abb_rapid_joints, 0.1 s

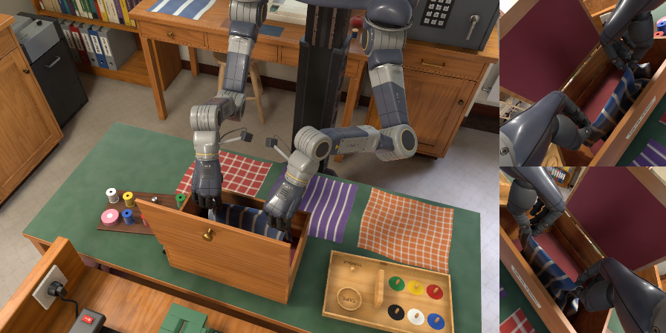R joints -7 47 -6 73 11 -84 -10, 627 -65 140, 0 0 -100, 91 41 0, 0, tips 19 45 121, 26 55 126, 4 41 122, -13 47 122, -28 49 109. L joints 24 57 -56 80 35 -77 21, 614 102 139, 0 0 -100, -96 27 0, 0, tips 16 -34 123, 21 -46 124, 6 -44 124, -13 -47 122, -28 -49 109. Torso joints 580. Base. Camera 1195 304 1040, -60 -28 -75, -41 91 -2
T_ROB_R: MoveAbsJ [-7.2,46.9,-5.8,73.4,11.3,-83.5,-9.6], vmax, fine, tool0;
T_ROB_R: g_MoveTo 0.0;
T_ROB_R: Set_thumb [19.1,45.4,121.1];
T_ROB_R: Set_index [25.8,55.4,126.0];
T_ROB_R: Set_middle [4.2,40.6,121.7];
T_ROB_R: Set_ring [-12.5,46.9,121.8];
T_ROB_R: Set_little [-27.9,48.7,109.0];
T_ROB_L: MoveAbsJ [24.2,56.5,-56.2,80.3,34.8,-76.7,20.8], vmax, fine, tool0;
T_ROB_L: g_MoveTo 0.0;
T_ROB_L: Set_thumb [16.0,-33.9,123.1];
T_ROB_L: Set_index [21.2,-45.9,124.2];
T_ROB_L: Set_middle [6.2,-44.1,124.2];
T_ROB_L: Set_ring [-12.9,-47.4,121.7];
T_ROB_L: Set_little [-27.6,-48.7,109.1];
Set_torso [580.3];
Set_base [0.0,0.0,0.0];

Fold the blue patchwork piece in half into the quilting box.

T_ROB_R: MoveAbsJ [-7.1,46.4,-5.8,73.0,11.3,-82.6,-9.8], vmax, fine, tool0;
T_ROB_R: Set_thumb [19.7,66.4,109.5];
T_ROB_R: Set_index [19.2,35.5,116.8];
T_ROB_R: Set_middle [4.7,38.7,120.0];
T_ROB_R: Set_ring [-12.5,47.5,121.6];
T_ROB_R: Set_little [-27.8,49.3,109.1];
T_ROB_L: MoveAbsJ [24.2,56.0,-56.4,79.8,34.4,-75.9,20.5], vmax, fine, tool0;
T_ROB_L: Set_thumb [18.8,-63.2,110.0];
T_ROB_L: Set_index [19.0,-29.4,115.7];
T_ROB_L: Set_middle [4.9,-37.2,120.0];
T_ROB_L: Set_ring [-12.9,-47.3,121.7];
T_ROB_L: Set_little [-27.5,-48.6,109.1];
